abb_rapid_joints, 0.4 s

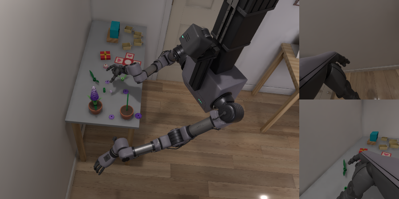R joints -23 37 129 -15 -89 138, 382 -489 947, 67 -8 -74, -22 -97 -9, 64, tips 15 -8 124, 25 99 126, 5 44 75, -11 40 66, -27 38 60. L joints 30 -15 50 158 45 -166, 623 -1 734, 0 0 -100, -100 0 0, 96, tips 15 12 123, 26 -105 124, 5 -106 125, -16 -106 122, -40 -102 103. Torso joints 460. Base. Camera 820 596 2296, -35 -48 -80, -88 46 11
T_ROB_R: MoveAbsJ [-22.6,37.1,128.8,-14.9,-88.9,138.0], vmax, fine, tool0;
T_ROB_R: g_MoveTo 64.4;
T_ROB_R: Set_thumb [15.1,-7.8,124.0];
T_ROB_R: Set_index [25.3,99.5,125.6];
T_ROB_R: Set_middle [5.0,43.7,74.5];
T_ROB_R: Set_ring [-11.3,40.5,66.2];
T_ROB_R: Set_little [-27.0,37.7,59.8];
T_ROB_L: MoveAbsJ [30.4,-15.3,50.2,158.4,45.4,-166.2], vmax, fine, tool0;
T_ROB_L: g_MoveTo 96.0;
T_ROB_L: Set_thumb [15.0,12.0,123.1];
T_ROB_L: Set_index [25.9,-105.4,124.4];
T_ROB_L: Set_middle [5.0,-106.2,125.3];
T_ROB_L: Set_ring [-16.1,-106.3,121.7];
T_ROB_L: Set_little [-39.7,-102.0,103.2];
Set_torso [460.2];
Set_base [0.0,0.0,0.0];

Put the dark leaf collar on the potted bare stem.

T_ROB_R: MoveAbsJ [-20.1,50.6,115.6,1.1,-87.7,144.3], vmax, fine, tool0;
T_ROB_R: g_MoveTo 40.5;
T_ROB_R: Set_thumb [15.2,9.5,124.4];
T_ROB_R: Set_index [23.7,83.1,125.9];
T_ROB_R: Set_middle [5.0,43.7,74.9];
T_ROB_R: Set_ring [-11.1,40.5,66.1];
T_ROB_R: Set_little [-26.7,37.7,59.7];
Set_base [0.0,-0.1,0.0];
